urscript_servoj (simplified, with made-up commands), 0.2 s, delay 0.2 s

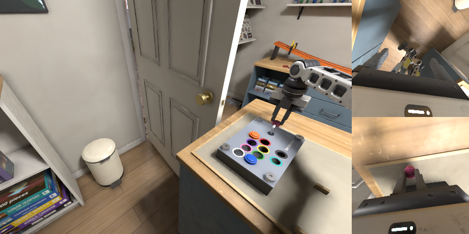R joints 69 71 -63 59 80 -92 52, 436 -586 49, 0 -1 -100, -91 -41 0, 23. L joints 110 95 -80 133 -69 113 -93, 249 360 195, 0 0 -100, 71 -70 0, 110. Torso joints 389. Base. Camera 122 -29 418, 76 -27 -59, -34 -94 0
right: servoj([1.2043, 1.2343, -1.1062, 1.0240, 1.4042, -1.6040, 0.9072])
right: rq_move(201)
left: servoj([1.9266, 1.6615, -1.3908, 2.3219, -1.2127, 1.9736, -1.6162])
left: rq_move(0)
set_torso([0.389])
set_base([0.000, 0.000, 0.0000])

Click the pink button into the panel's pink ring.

right: servoj([1.3091, 1.2371, -1.0658, 1.0788, 1.3666, -1.7529, 0.9489])
right: rq_move(215)
set_base([0.000, 0.000, -0.0002])
